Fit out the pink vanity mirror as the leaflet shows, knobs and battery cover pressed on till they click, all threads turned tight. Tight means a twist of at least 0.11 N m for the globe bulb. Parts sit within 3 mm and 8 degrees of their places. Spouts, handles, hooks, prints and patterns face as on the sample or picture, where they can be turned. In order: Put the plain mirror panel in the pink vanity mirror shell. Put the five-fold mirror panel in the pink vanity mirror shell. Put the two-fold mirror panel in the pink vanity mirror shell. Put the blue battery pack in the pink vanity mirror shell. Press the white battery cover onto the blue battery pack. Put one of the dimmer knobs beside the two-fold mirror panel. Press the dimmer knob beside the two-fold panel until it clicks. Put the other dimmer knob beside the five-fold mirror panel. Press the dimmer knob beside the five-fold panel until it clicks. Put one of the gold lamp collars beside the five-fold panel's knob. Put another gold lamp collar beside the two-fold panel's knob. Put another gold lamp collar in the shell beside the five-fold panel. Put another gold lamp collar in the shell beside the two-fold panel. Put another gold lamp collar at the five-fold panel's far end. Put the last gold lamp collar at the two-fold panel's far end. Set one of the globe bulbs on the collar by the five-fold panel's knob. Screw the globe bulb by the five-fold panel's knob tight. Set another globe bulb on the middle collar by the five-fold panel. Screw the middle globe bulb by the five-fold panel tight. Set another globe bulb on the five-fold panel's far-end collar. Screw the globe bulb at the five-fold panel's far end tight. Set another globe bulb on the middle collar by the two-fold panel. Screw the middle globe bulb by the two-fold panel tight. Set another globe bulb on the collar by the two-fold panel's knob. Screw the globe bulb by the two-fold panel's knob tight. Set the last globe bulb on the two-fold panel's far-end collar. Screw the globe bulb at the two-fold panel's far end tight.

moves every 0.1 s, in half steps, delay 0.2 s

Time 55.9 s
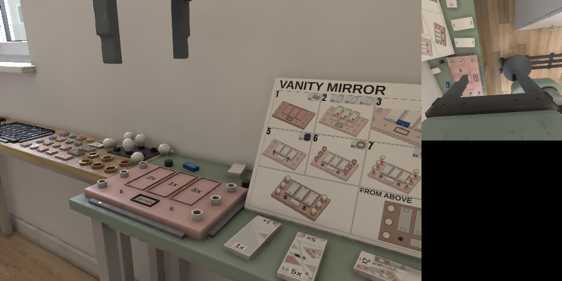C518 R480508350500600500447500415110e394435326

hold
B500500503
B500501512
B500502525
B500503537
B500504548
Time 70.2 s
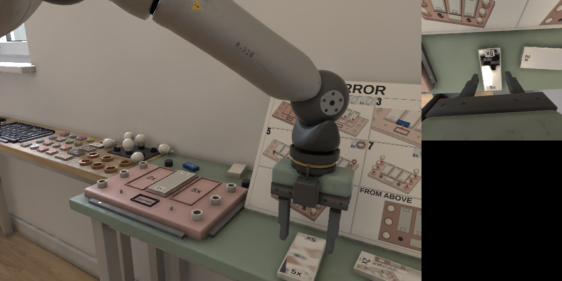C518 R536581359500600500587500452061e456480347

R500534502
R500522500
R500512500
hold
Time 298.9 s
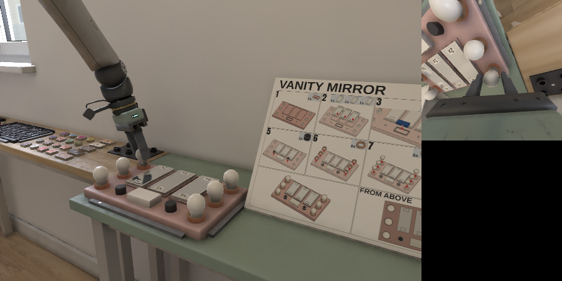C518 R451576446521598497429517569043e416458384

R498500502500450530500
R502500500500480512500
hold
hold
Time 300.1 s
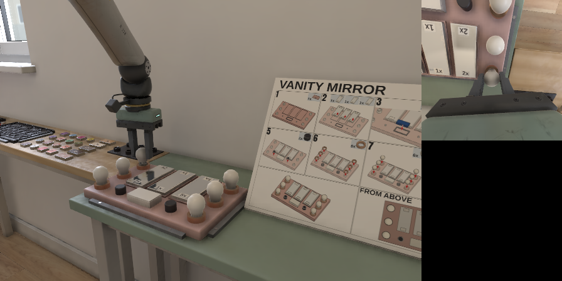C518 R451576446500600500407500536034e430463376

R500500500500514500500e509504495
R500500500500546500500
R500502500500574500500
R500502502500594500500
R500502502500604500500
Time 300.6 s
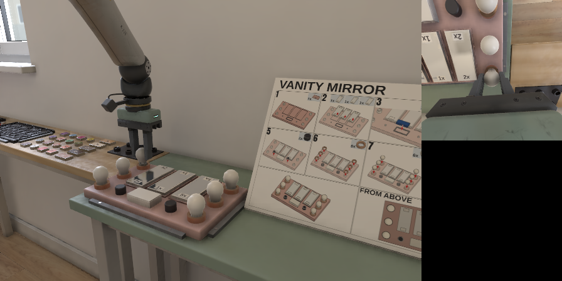C518 R451576446500600500422500563034e429463377

R500502500500608500500
R500502500500610500500
R500502500500610500500
R500502500500608500500
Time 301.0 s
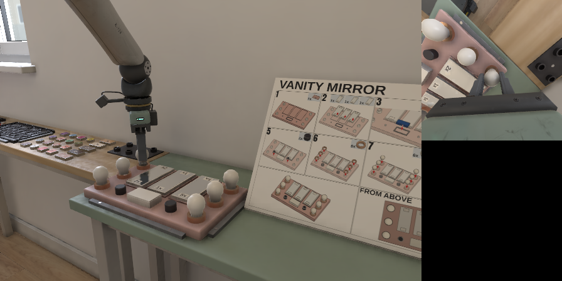C518 R451576446500600500493500600034e423461381

R500502500500608500500
R500502500500608500500
R500502500500608500500
R500502500500608500500
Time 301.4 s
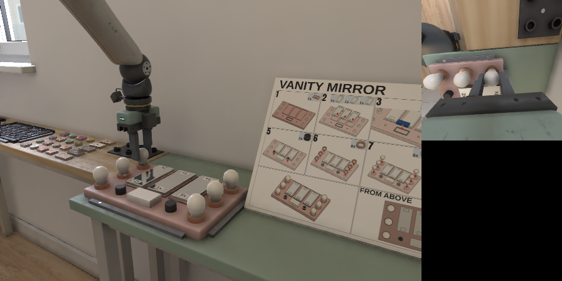C518 R451576446499600500568500573034e417459385

R500502500498610500500
R500502500498610500500
R500502500500608500500e464502525
R500502500500608500500
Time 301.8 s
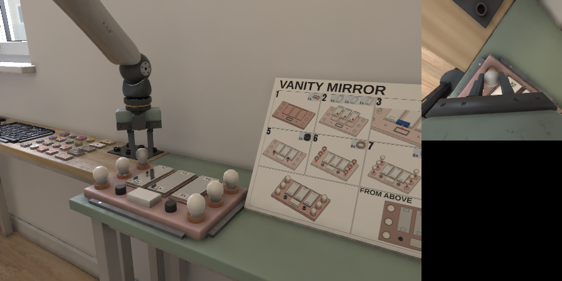C518 R451576446500600500600500498034e411459389

R500502500498608500500
R500502500500608500500
R498502500500608500500
R498502500500608500500
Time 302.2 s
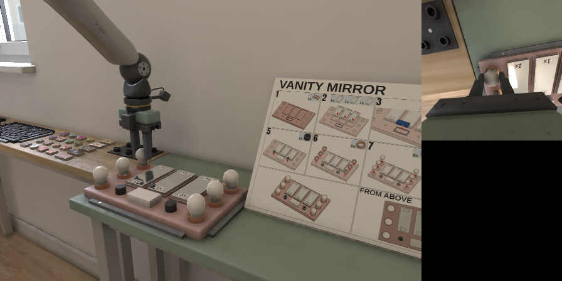C518 R451576446500600500566500425034e403460394

R498502500500608500500
R498502500500610500500
R498502500500610500500e464516525
R498502500500608500500
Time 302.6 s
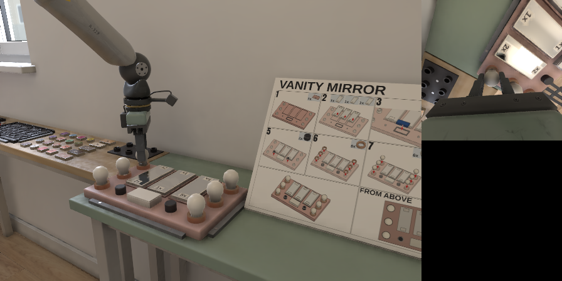C518 R451576446500600500490500401034e397462399

R498502500500608500500
R500502500500608500500
R500502502500608500500
R500502502500610500500
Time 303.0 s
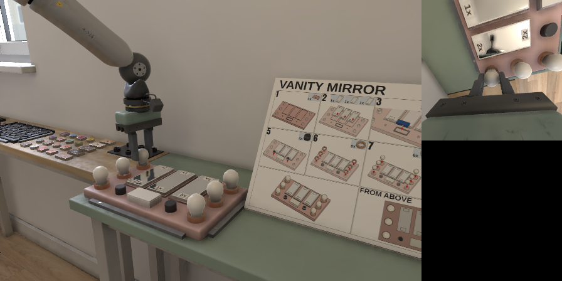C518 R451576446500600500420500440034e390465404

R500502502500610500500e466524526
R500502502500604500500
R500502502500592500500
R500502502500570500500e475526521
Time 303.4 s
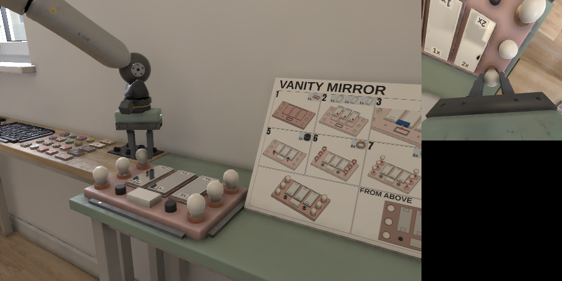C518 R451576446500600500402500518034e383470409

R500502502500536500500
hold
hold
R500502502500500500510
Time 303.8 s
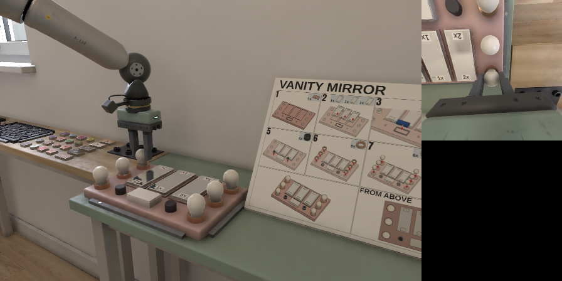C518 R451576446500600500413500549034e380473411

R500502502500500500509
R500502500500496500500
R502500498500470500500
R502500498500438500500
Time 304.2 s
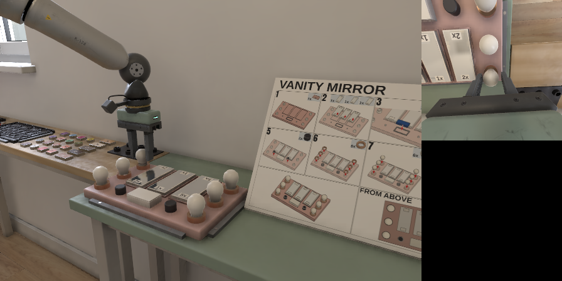C518 R450577446500600500413500549043e380473412

R500500500500412500500
R500500500500398500500e525478481
R500498500500392500500
R500500500500392500500
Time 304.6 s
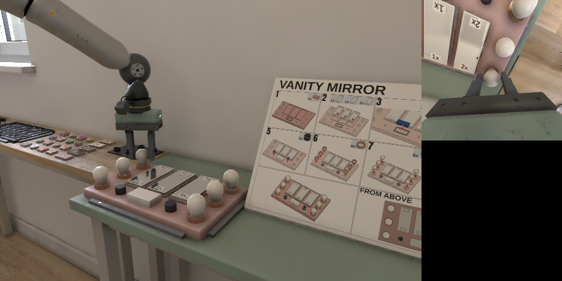C518 R451577446500600500401500490043e384469408

R500500500500392502500
R500500500500392502500e529484480
R500498500500390500500
R498500500500390500500
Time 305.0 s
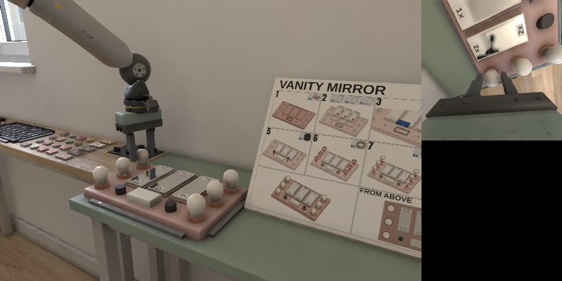C518 R451577446500600500440500420043e391465403

R500500500500392500500
R500500500500392500500
R500500500500392500500
R500500498500392500500e527492482
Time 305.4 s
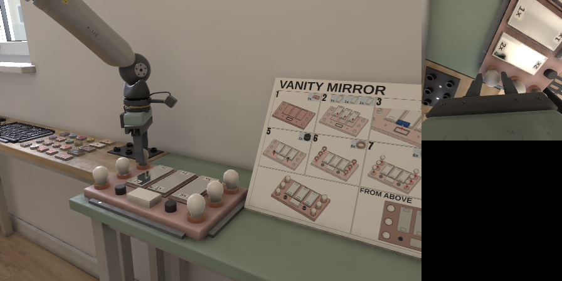C518 R451577446500600500519500402043e398462398

R500500500500392500500
R500500500500392500500
R502500500500392500500
R500500500500392500500
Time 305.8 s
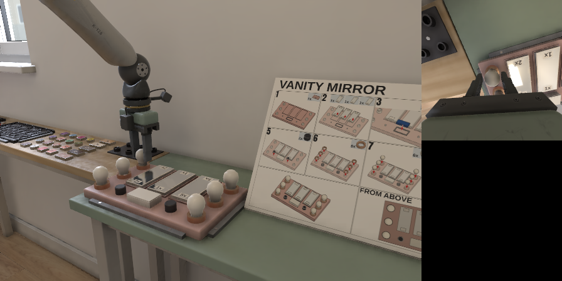C518 R451577446500600500585500448043e405460394

R500500500500392500500
R500500500500390500500e527500484
R500500500500390500500
R500500500500392500500
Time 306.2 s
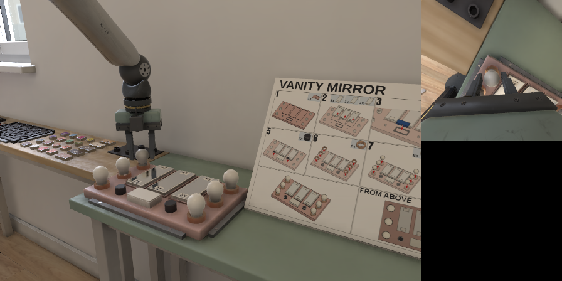C518 R451577446500600500596500528043e411459389

R500500498500392500500
R500500500500392500500
R500500500500392500500
R500500500500392500500
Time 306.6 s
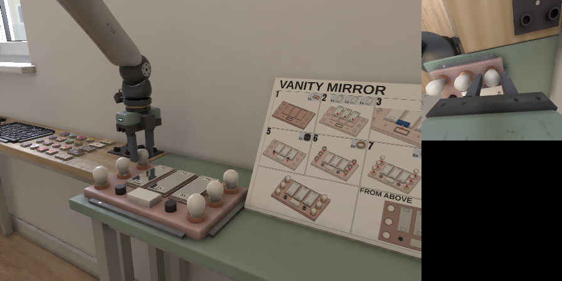C518 R451577446500600500544500590043e418460384

R500500500500392500500e527506484
R500500500500392500500
R500500500500392500500
R500500500500392500500
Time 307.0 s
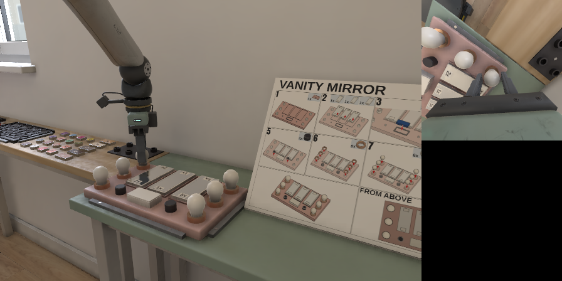C518 R451577446500600500463500593043e425461380

R500500500500400500500
R500500500500414500500e536516477
R500500500500446500500
R500502500500480500500
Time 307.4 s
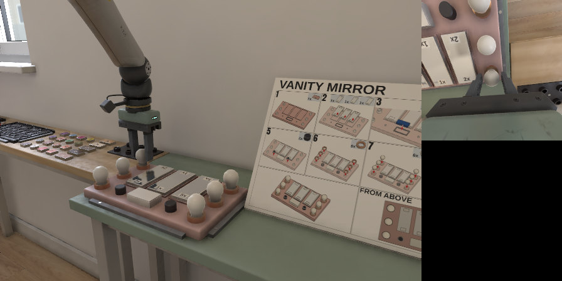C518 R451576446500600500410500543043e432464375

hold
R500500500
R500500500500500500493
hold
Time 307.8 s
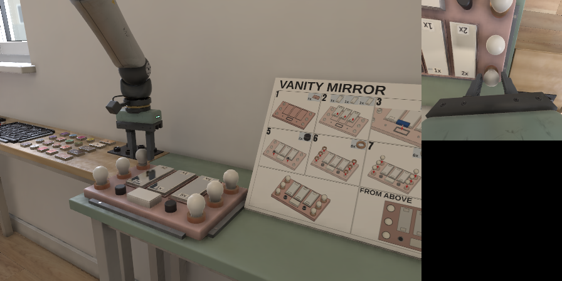C518 R451577446500600500406500535043e434465375

R500500500500500500493
hold
R500500500500504500500
R500500500500530500500e511506493
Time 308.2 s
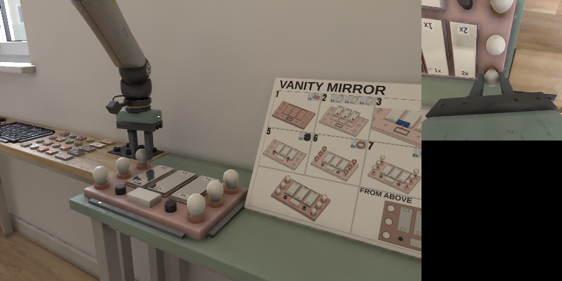C518 R451577446500600500406500534033e434465375

R500500500500562500493
R500500500500586500500
R500500500500602500500
R500500500500608500500
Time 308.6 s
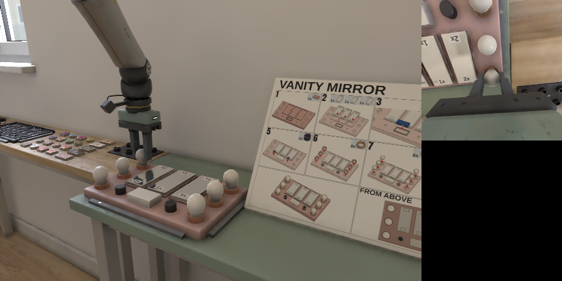C518 R451577446500600500428500569033e433464375

R500500500500608500500
R500500500500608500500
R500500500500608500500
R500500500500608500500
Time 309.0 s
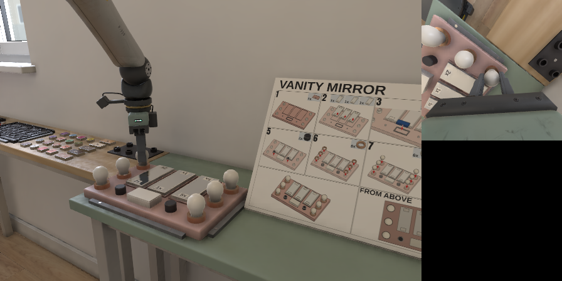C518 R451577446500600500502500600033e426462379

R500500500500610500500
R500500500500610498500
R500500500500608500500
R500500500500608500500e464496525
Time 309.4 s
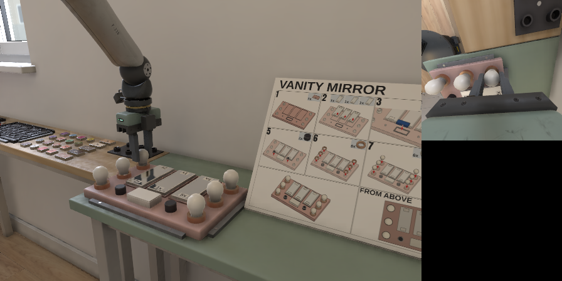C518 R451577446500600500575500566033e420460384

R500500500500608500500
R500500500500608500500
R500500500500610500500
R500500500500610500500
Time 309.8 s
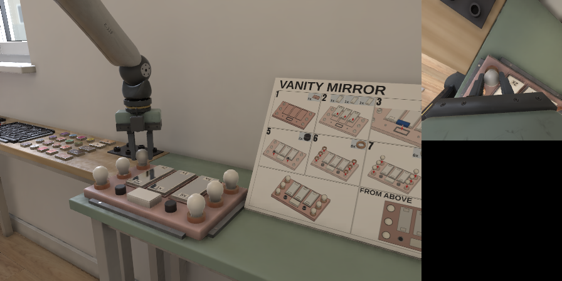C518 R451577446500600500599500489033e412459389

R500500500500608500500
R500500500500608500500
R500500500500608500500
R500500500500608500500
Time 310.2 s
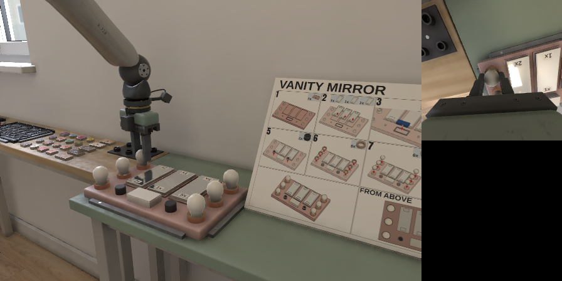C518 R451577446500600500559500419033e406460393

R500500500500608500500
R500500500500608500500e464512525
R500500500500608500500
R500500500500608500500
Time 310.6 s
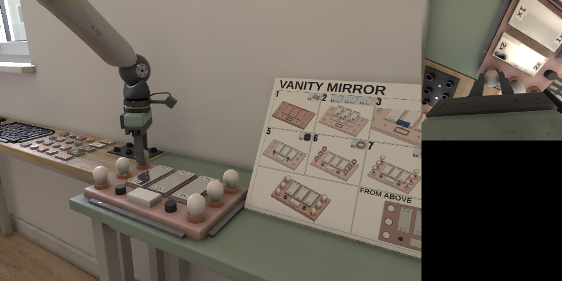C518 R451577446500600500480500402033e399462398

R500500500500608500500
R500500500500608500500
R500500500500610500500
R500500500500610500500
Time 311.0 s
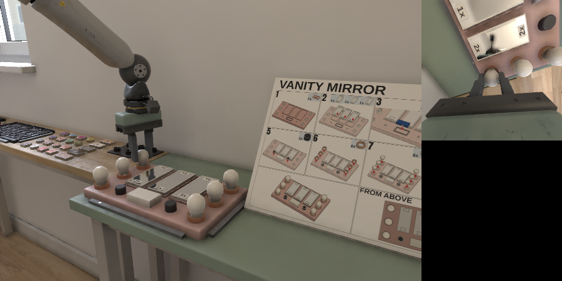C518 R451577446500600500414500448033e392464403

R500500500500608500500e466522526
R500500500500600500500
R500500500500588500500e468526524
R500500500500556500500
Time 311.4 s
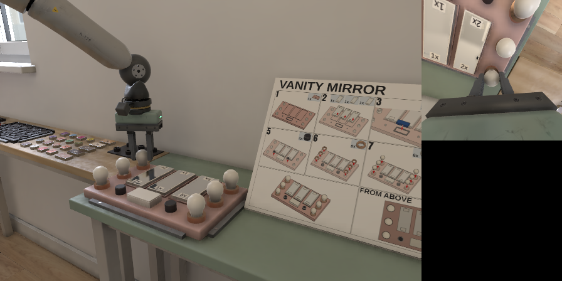C518 R451577446500600500403500525034e385469408

R500502500500524500500
hold
hold
R498500500500502500527
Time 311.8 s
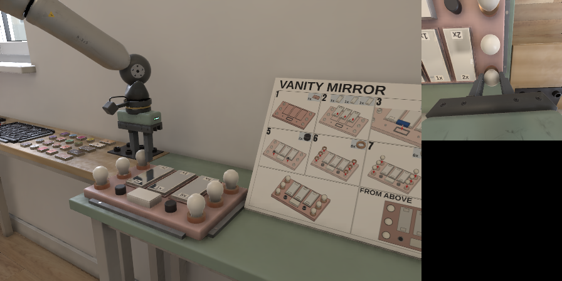C518 R451577446500600500412500548033e383471410

hold
hold
hold
R500492500
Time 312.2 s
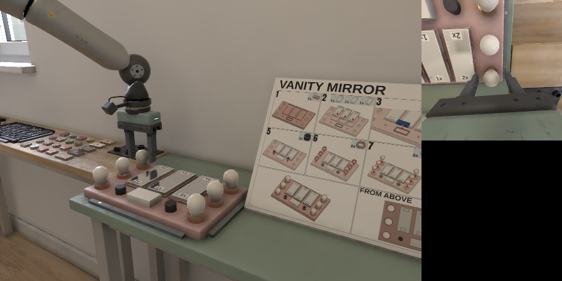C518 R451577446500600500413500549060e382471410

R500468498
R511444491
R534430473500498500500
R555426451500494500500
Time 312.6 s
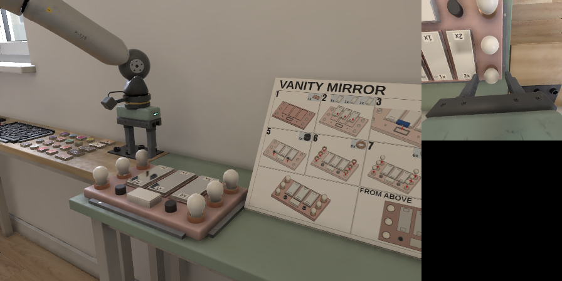C518 R451571445500600500413500549060e382468407

R569426437500492500500
R574432436500492500500
R569440439500494500500e536482475
R558450448498496500500
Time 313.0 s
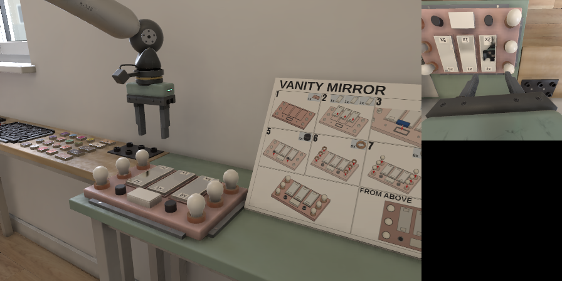C518 R465555433500600501410500544060e389460399

R542462463498496500500
R525476477
R511494491
R502506498
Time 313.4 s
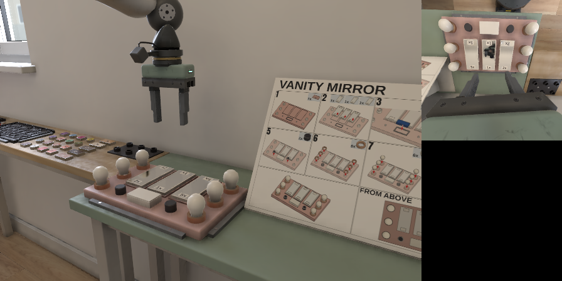C518 R475546424500600500409500542060e394458396

hold
R500502500
hold
hold
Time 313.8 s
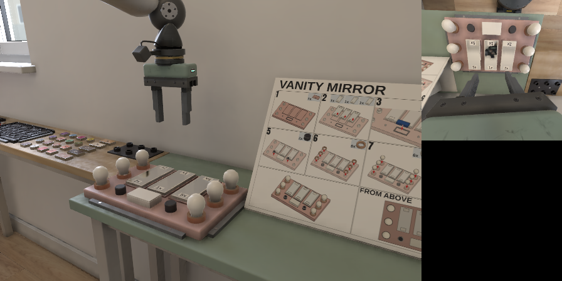C518 R475547424500600500409500542060e394458396

hold
hold
hold
hold
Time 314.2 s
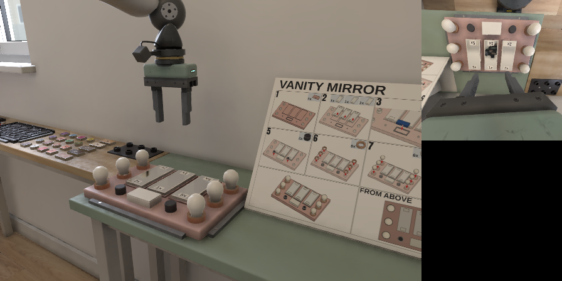C518 R475547424500600500409500542060e394458396

hold
hold
hold
hold
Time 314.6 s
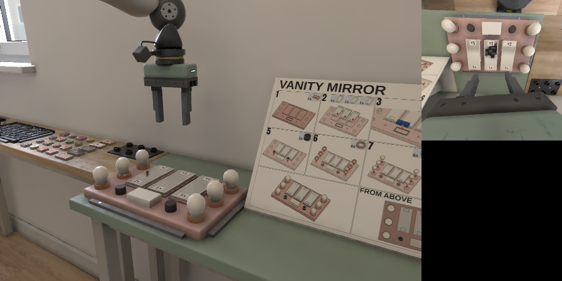C518 R475547424500600500409500542060e394458396

done
